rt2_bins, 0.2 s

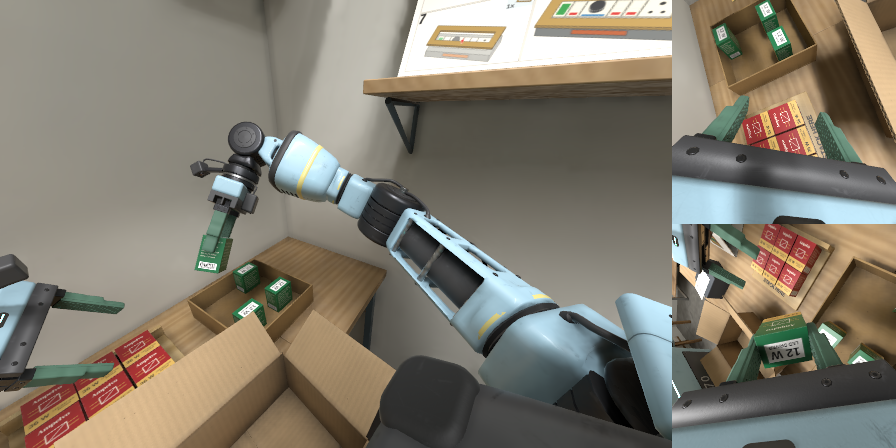R 600 -195 242, -13 59 -80, 72 -50 -48, 53. L 590 -13 169, 0 -68 -74, -87 36 -34, 84. Base. Camera 183 -69 466, 59 -68 -44, -75 -66 0

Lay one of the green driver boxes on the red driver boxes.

0 122 152 126 142 124 148 152 126 134 139 113 124 103 60 128 128 128
